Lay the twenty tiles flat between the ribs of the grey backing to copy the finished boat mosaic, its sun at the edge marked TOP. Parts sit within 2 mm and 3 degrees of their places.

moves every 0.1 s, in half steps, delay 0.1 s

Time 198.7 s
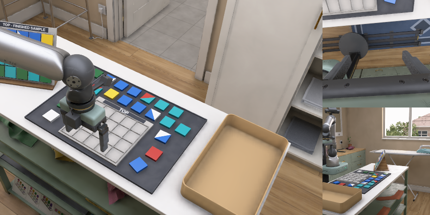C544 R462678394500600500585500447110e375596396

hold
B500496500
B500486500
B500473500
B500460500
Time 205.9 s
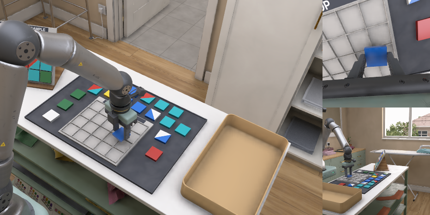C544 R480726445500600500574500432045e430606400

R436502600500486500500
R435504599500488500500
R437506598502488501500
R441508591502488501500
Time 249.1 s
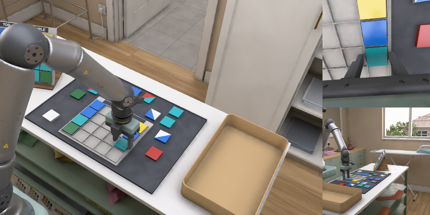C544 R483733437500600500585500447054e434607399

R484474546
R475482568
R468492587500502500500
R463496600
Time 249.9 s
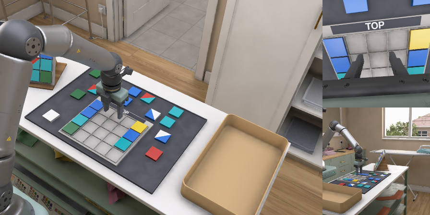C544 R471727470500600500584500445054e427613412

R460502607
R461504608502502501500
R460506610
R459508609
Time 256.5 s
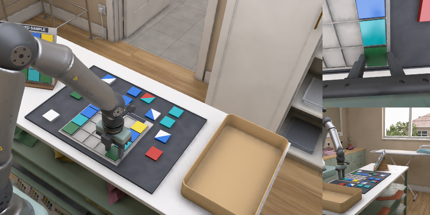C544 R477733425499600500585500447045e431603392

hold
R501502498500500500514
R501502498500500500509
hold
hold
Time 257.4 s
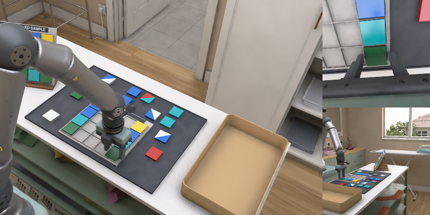C544 R477732426500600500585500447054e431603392

R494472539500482500500
R489480562500472500500
R487490583500464500500
R486496600498458499500
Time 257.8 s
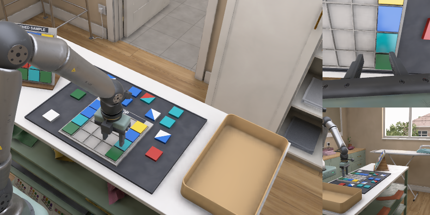C544 R475727436500600501593500462054e429603392

R484498608500454500500
R482498612500452500500
R482500612500450500500e505534556
R480502611500450500500
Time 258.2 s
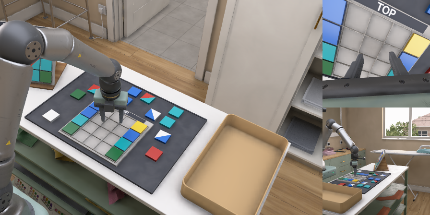C544 R471727461500600500600500497054e431608403

R482502612502452501500
R485502611502452501500
R482506612500452500500
R480508611501452498500
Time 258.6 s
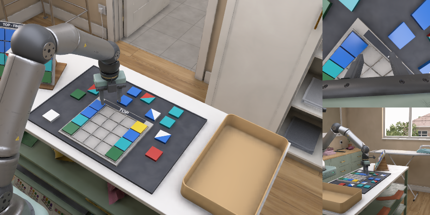C544 R467727486499600499594501535054e433618416

R482508612503452499500
R485510611502452501500
R484512608500452500500
R483512597503458499500
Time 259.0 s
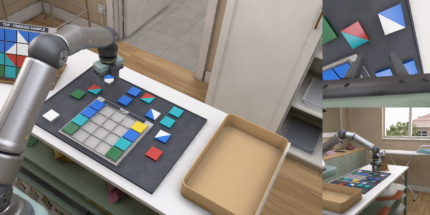C544 R463729510499600499574501567054e436633430

R486512580503466499500
R495510555501476498500
R495508533502486501500
R497504514502494501500
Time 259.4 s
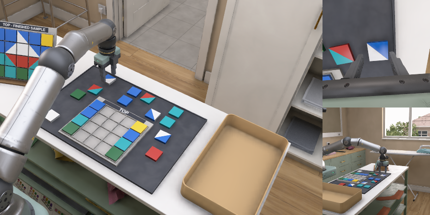C544 R461732526500600499556501583054e436652441

R502502505
hold
hold
R501508498500502500500
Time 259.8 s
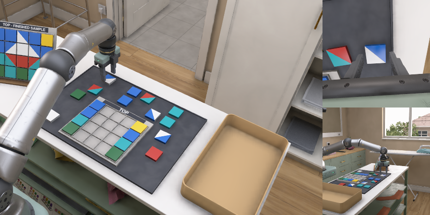C544 R460732527500600500555500583054e436655442

R500518500500504500500
R500518500500504500500
R500512500
R500506500
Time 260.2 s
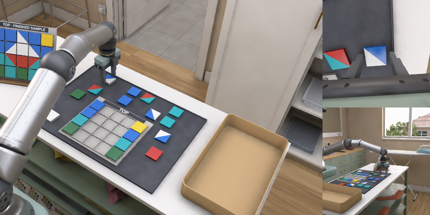C544 R460735527500600500557500582054e436655442

hold
hold
R500500500500500500487
hold
hold
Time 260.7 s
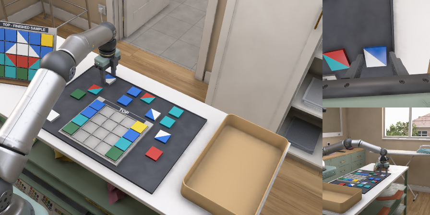C544 R460736527500600500557500582045e436656442

hold
R500498500500500500494
R502490496500502500500
R504480493500506500500
R505468480500516500500
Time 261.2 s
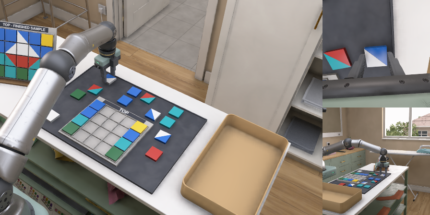C544 R461734526500600500558500581045e436655442

R508462466500526500500
R514468445500542500500
R519482427500556500500
R522488412500566500500
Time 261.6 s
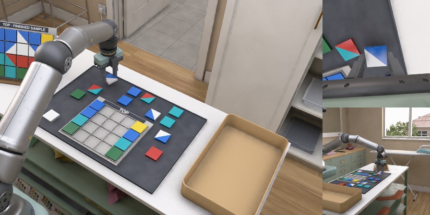C544 R463728517500600500577500563045e436643436

R523492404500572500500
R525496401499576502500e483436453
R527498402497576501500
R527502402497576501500
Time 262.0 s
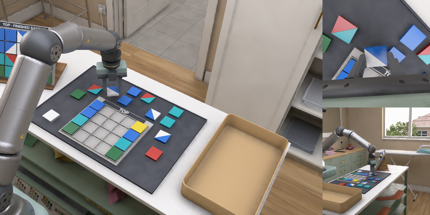C544 R469726496500600501599500512045e434627425

R524506403500574500500
R521510414500566500500
R517510430499554502500
R514510454497536501500
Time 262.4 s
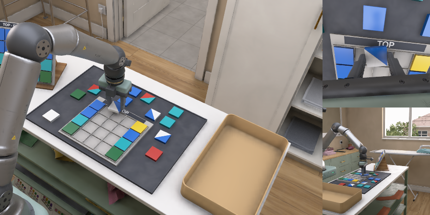C544 R474728476500600501591500460045e431617416

R508508470498522499500
R502504487
R500500496500502500500
R500500500
